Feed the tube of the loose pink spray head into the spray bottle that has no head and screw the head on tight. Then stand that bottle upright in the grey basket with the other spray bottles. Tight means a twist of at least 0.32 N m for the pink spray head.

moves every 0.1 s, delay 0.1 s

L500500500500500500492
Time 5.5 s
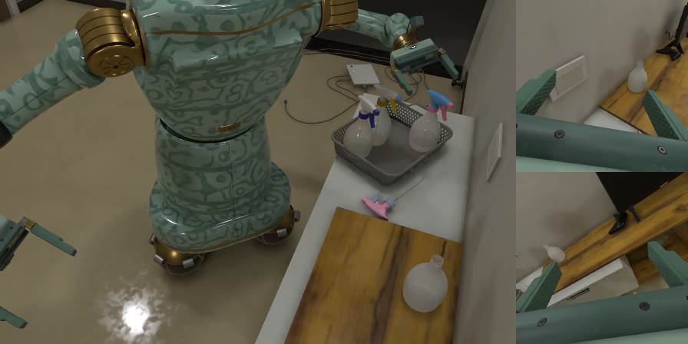C545 R424657342587534464453533418110e366651432 L613664489526518405406525479110e530643562

L501505492500498502500
R500499501 L501512479499496504486
L502520466498494506500
L503526458498491509488
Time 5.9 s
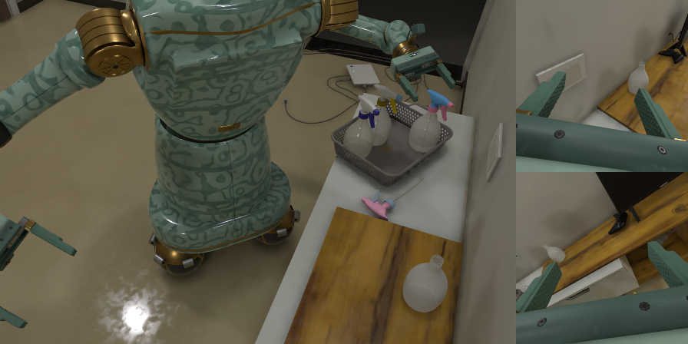C545 R424657342587534464453533418110e366651432 L614669480530518406406519473088e532647560

R500500500 L503527454499491510500
L501526452499491510491
L498525450498492510500
L494521449498494509495
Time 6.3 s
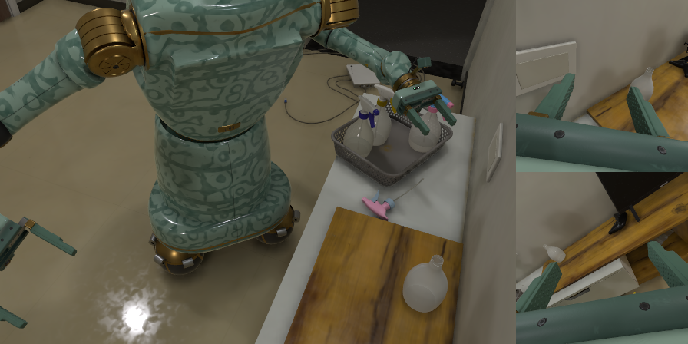C545 R424658342587534464453533418110e366651432 L614681458539521410408504461067e542653558

L488516448498496508500e581483501
L483513448498497508500e588485489
L478511450499499508500e572499475
L475507451499501508500
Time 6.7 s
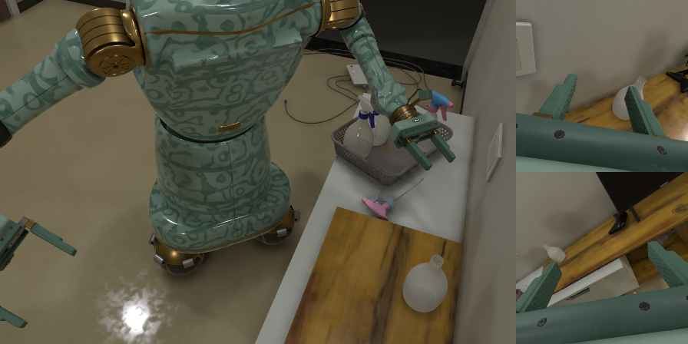C545 R424658342587534464453533418110e366651432 L607687435540523411410492457062e575651552

L474503451499502507500
L472502451500503506500
L472502450504503507500
L475503450510501508500
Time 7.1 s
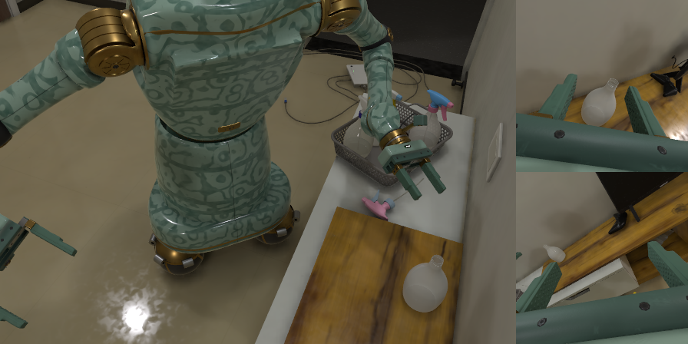C545 R424658342587534464453533418110e366651432 L595689413536528411410484459062e588662533

L483506457518499507500
L493509472527497506500
L498509484530496505500e505517444
L500507492527496504500
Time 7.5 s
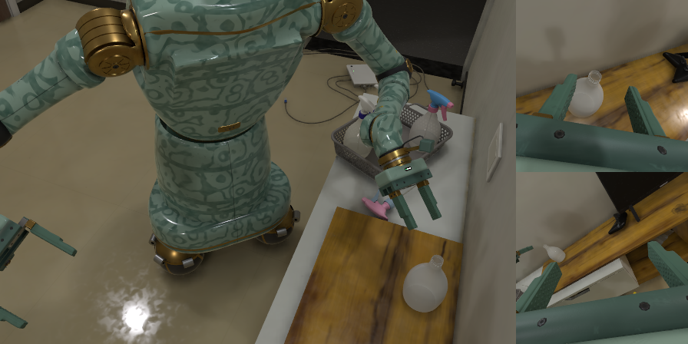C545 R424658342587534464453533418110e366651432 L591692400537560429414493450062e594670507

L501504497519497503500
L501502499509499502500
L500500500
hold
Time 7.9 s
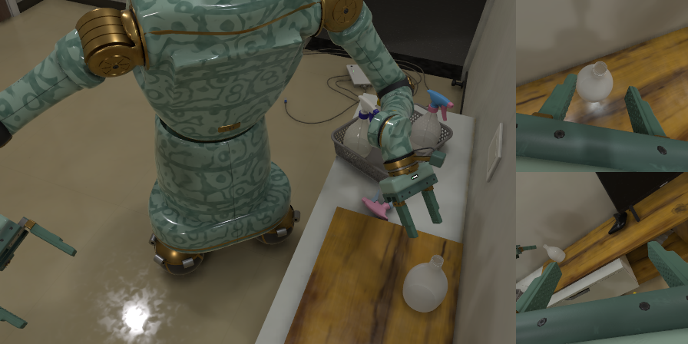C545 R424658342587534464453533418110e366651432 L591694399537572441415500447062e593673498

hold
hold
L507512491
L513525482500500500494
L514526480
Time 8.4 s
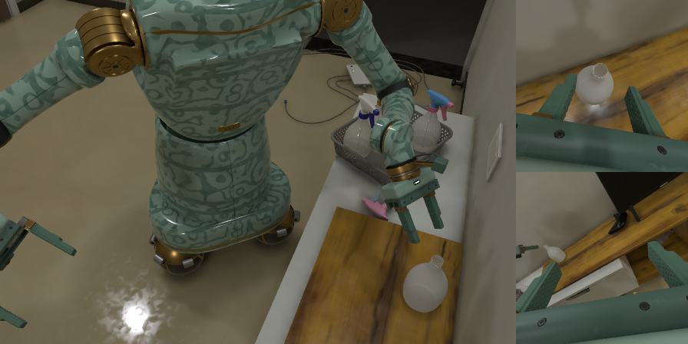C545 R424658342587534464453533418110e366651432 L594699394537572441415500447056e593673495

L512522483500500500494
L510518485
L508515487
L505509492
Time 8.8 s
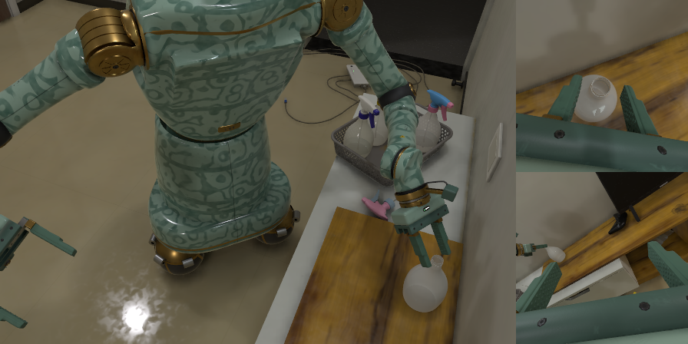C545 R424658342587534464453533418110e366651432 L599708387537572442415500447050e593674490

L502504497
hold
hold
L500499500500500500467
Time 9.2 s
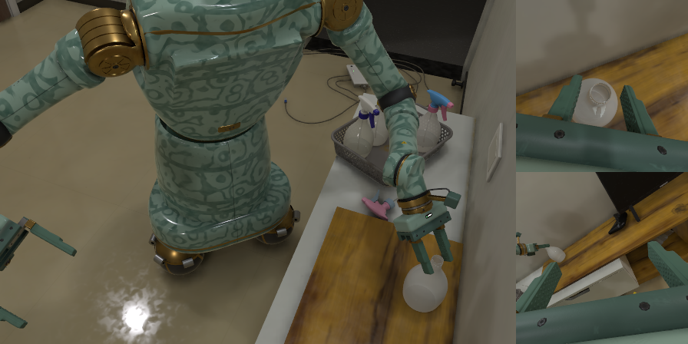C545 R424658342587534464453533418110e366651432 L599709386537572441415500447050e593674490

hold
hold
hold
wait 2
L500491501
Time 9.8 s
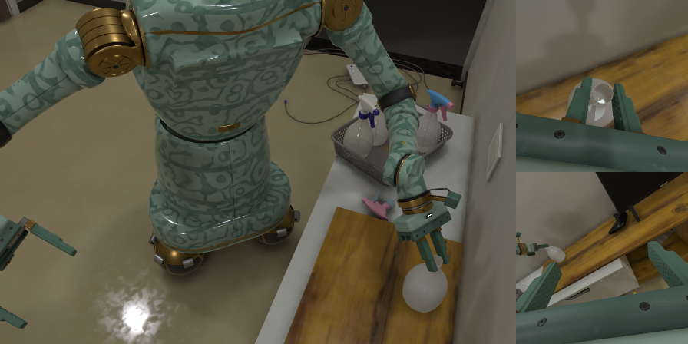C545 R424658342587534464453533418110e366651432 L599709386537572441415500447026e593674490

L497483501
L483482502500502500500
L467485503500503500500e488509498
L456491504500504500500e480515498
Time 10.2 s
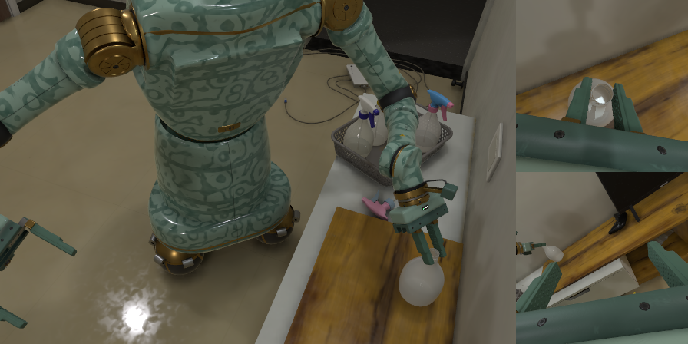C545 R424658342587534464453533418110e366651432 L592702387535572440414500449026e591675489

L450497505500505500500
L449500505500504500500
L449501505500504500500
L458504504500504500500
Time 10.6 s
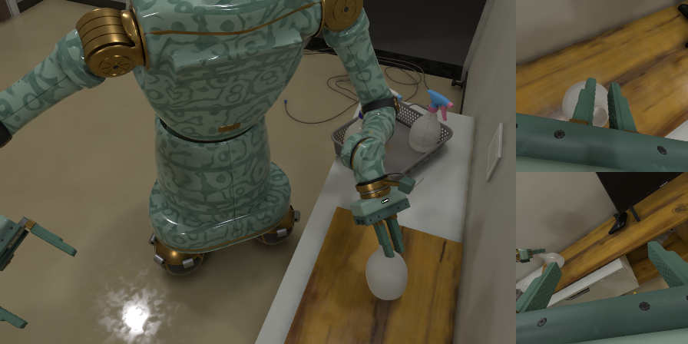C545 R424658342587534464453533418110e366651432 L570702390531572438411500455017e580682488

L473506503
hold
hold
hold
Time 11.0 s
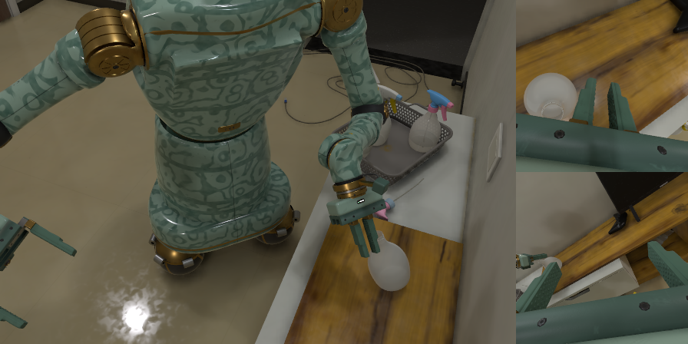C545 R424658342587534464453533418110e366651432 L563704390530572438410500457017e577683488

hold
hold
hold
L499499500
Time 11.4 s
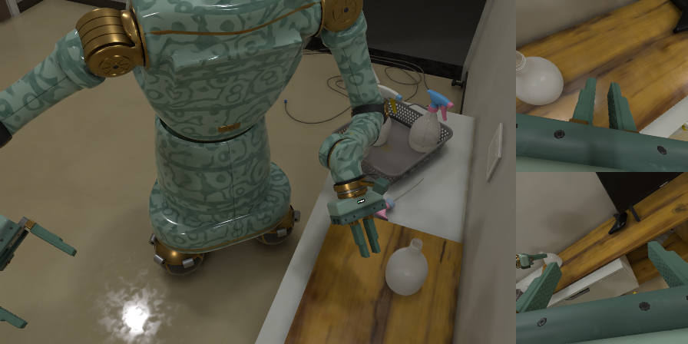C545 R424658342587534464453533418110e366651432 L563704390530572438410500457017e577683488

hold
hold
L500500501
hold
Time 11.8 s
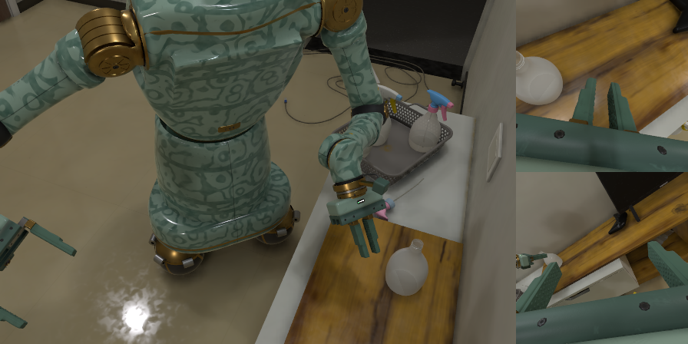C545 R424658342587534464453533418110e366651432 L563704390530572438410500457017e576683487

hold
hold
L509495507500500500521
L519491515500500500540
L527489520500500500540
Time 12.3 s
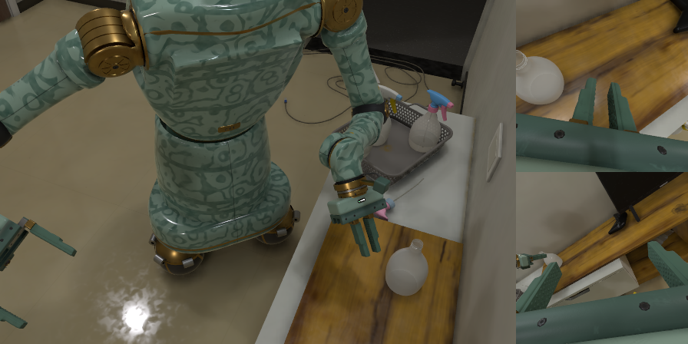C545 R424658342587534464453533418110e366651432 L565702392530572438410500457017e580682491

L532489523500499500540
L535492523500499500529
L536497520500499500500
L531505509500499500500
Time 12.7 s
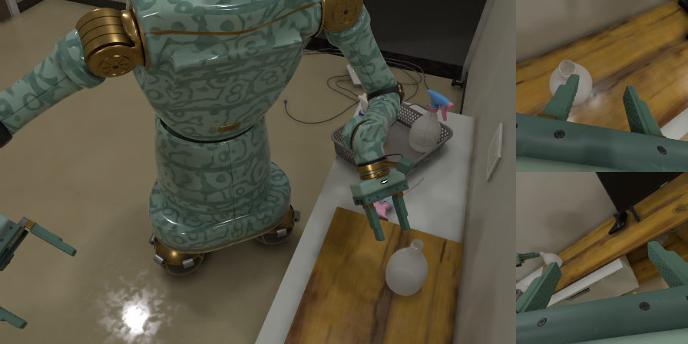C545 R424658342587534464453533418110e366651432 L580699402530572438410500456060e593673503

L524513498500499500492
L516517490
L510517486500500499496
L507515487
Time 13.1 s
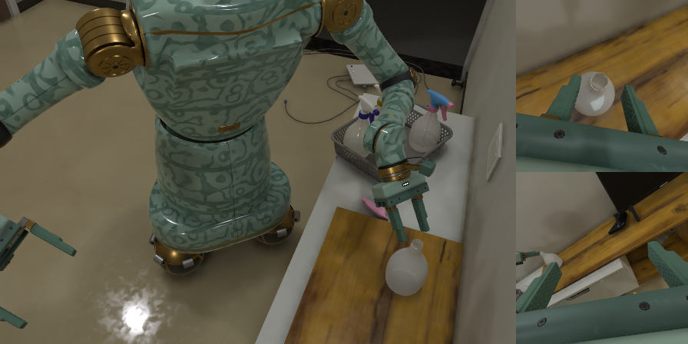C545 R424658342587534464453533418110e366651432 L589705400531572438411500455049e595671502

L505511490499500500500
L502507495
L501502498
hold
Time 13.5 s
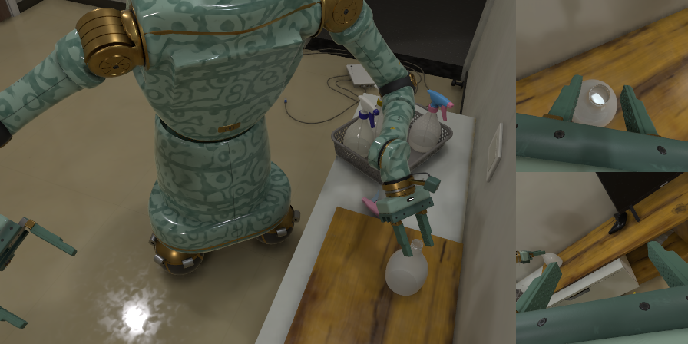C545 R424658342587534464453533418110e366651432 L591709396531572438411500455049e595671500

hold
L500499501500500500466
hold
L500500500
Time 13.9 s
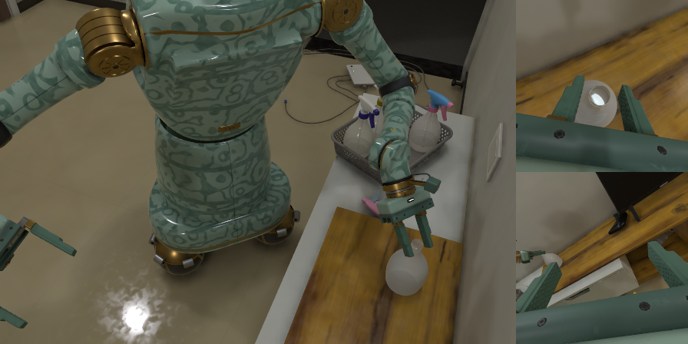C545 R424658342587534464453533418110e366651432 L591709396531572438411500455026e595671500

hold
hold
hold
L499493500
L497486500
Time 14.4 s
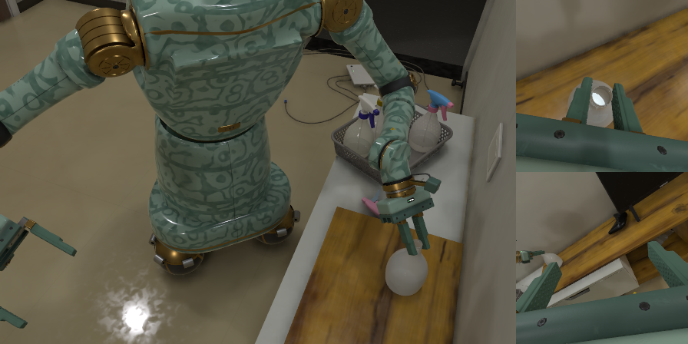C545 R424658342587534464453533418110e366651432 L591708396531572438411500455026e595671500

L487486498
L474490495e482515489
L466494493
L464497493
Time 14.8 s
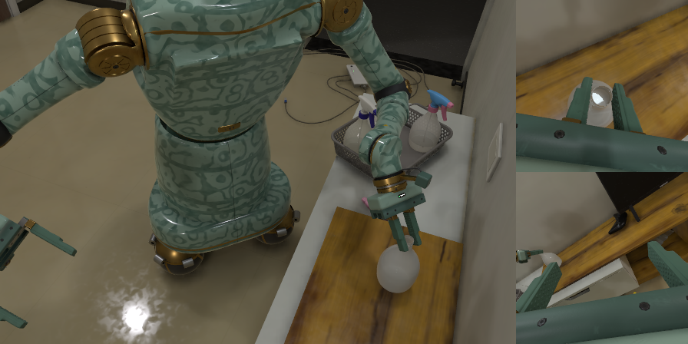C545 R424658342587534464453533418110e366651432 L581704394531572438411500455026e589676496

L462499493
L463500493
L467502494
L474504495
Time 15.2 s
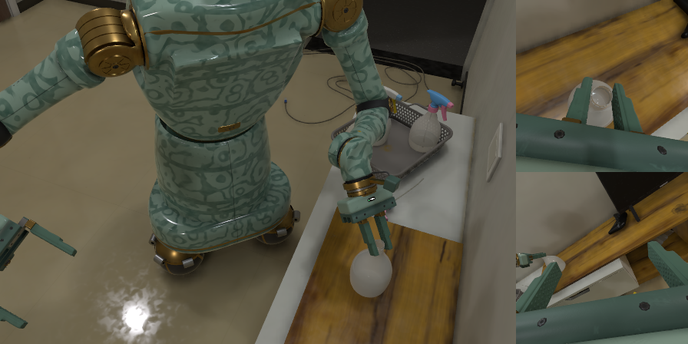C545 R424658342587534464453533418110e366651432 L565704391531572438411500455026e577683489

L484507497
L492510499
L497509500
L499506501
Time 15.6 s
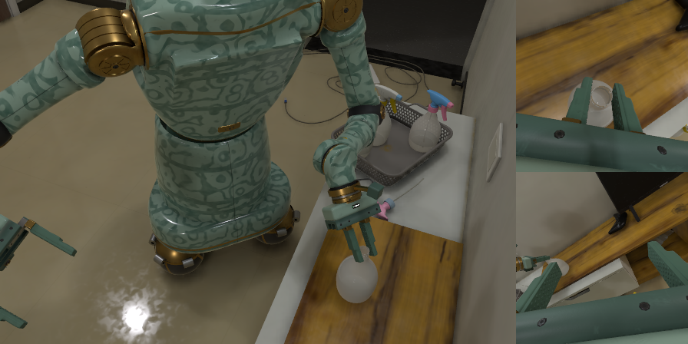C545 R424658342587534464453533418110e366651432 L561708390531572438411500455026e574684488

L500504501
hold
L500500500
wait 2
L500500500500500500529
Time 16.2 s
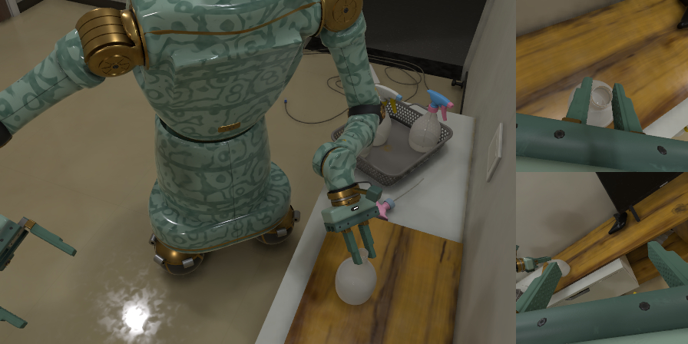C545 R424658342587534464453533418110e366651432 L561709391531572438411500455026e575684489

hold
hold
hold
R508501504499498500500 L498494505
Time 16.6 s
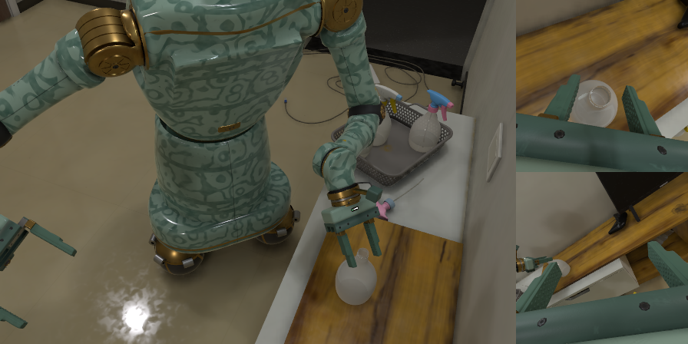C545 R424658342587534464453533418110e366651432 L561709390531572438411500455055e575684489

R522503511498496501500 L494486512
R535505518497493502500 L495482521500496501500
R544508523496491503500 L498482531500491502500
R550509525495490503500 L507492538501482503497
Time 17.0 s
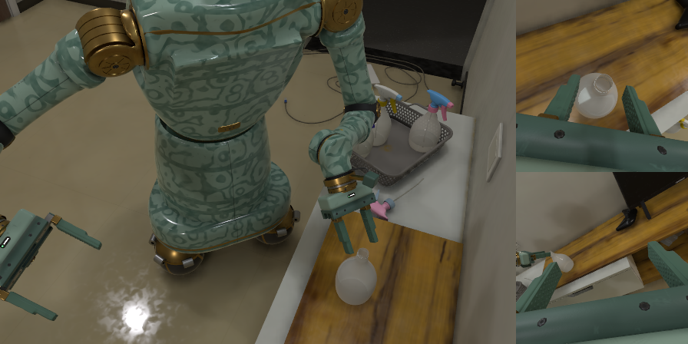C545 R439660349589536472461528412110e367653432 L559703400533572440414498450055e571686495

R551508526495490503500 L520507543502472504500
R551509526495490502500e507507489 L527518546502466505500
R551509526495489502500e509508486 L528521547501464505500
R550509526495489503500e510506481 L528521548501464505497
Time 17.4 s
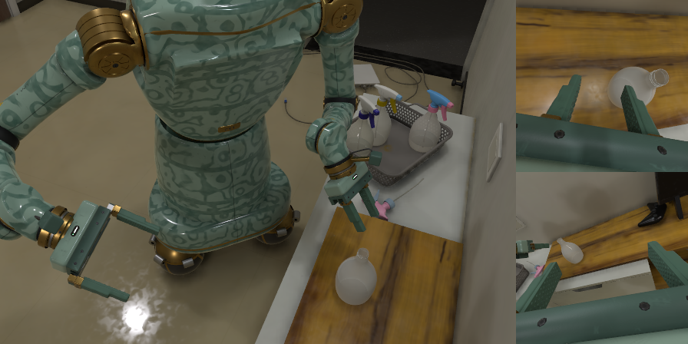C545 R462665360591537483474520405110e370656428 L569709419551577461446493416052e557688508

R550508526495490503500e513507479 L527521548502464505500
R550509525495490503500e518511477 L526521548502464506500
R551509526495489503500e524515476 L526521549502464506500
R551509526495489502500 L525522549502464506497
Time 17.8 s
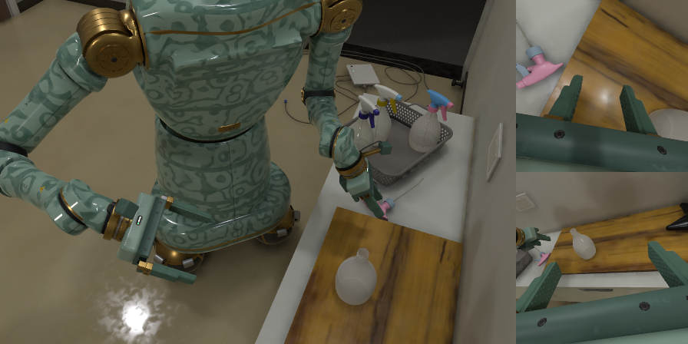C545 R484669371591541495489512401110e378660418 L581718439556583492497492400049e543687514

R550509526495490503500 L524521549502464506500
R550510526495490503500 L521519546502466505500
R551509526495490503500 L516516538501472504500
R547508523496490503500 L511511525501481503500
